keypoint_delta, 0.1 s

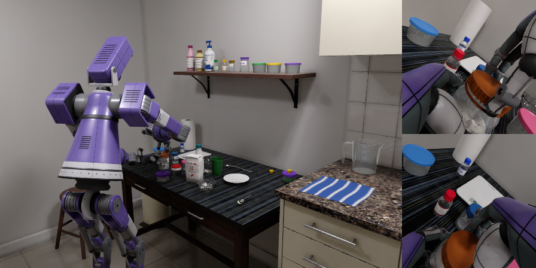R -260 611 2031, -1 100 0, 56 1 83, 58, tips 14 8 124, 24 81 125, 6 81 125, -10 44 55. L -260 672 2027, 92 39 -5, -6 0 -100, 62, tips 15 -10 124, 24 -86 125, 6 -88 125, -10 -43 56. Base. Camera 710, -1 23 97, 100 2 0

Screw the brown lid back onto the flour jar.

R499503499493501530512500471t505531495i498486499m500487498r500500500 L501500500500501514498500485t504457489i498526497m500524495r500500500 B500500500
